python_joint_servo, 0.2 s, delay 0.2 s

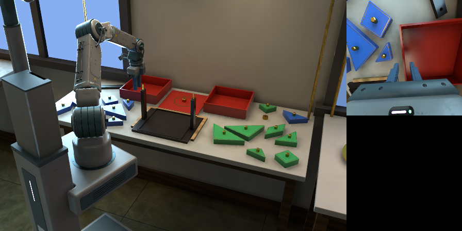R joints -49 48 -34 82 29 60 81, 587 280 90, 0 0 -100, 95 30 0, 30. Torso joints 418. Base. Camera -656 -989 939, 67 55 -50, 64 -77 0
arm.servo_j([-0.855, 0.831, -0.600, 1.426, 0.507, 1.039, 1.416])
arm.gripper.move(0.030)
torso.move(0.418)
base.move(0.000, 0.000, 0.000)

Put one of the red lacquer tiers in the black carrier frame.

arm.servo_j([-0.846, 0.859, -0.584, 1.436, 0.515, 1.008, 1.400])
